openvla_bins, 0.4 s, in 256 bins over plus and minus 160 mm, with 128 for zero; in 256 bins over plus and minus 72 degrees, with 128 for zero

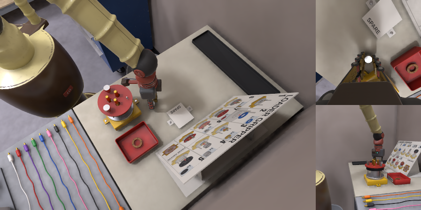R -25 -9 832, 6 42 91, -3 91 -42, 22. Base. Camera 784, -5 -41 -91

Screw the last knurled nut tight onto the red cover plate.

126 114 99 126 118 104 1 128 128 128
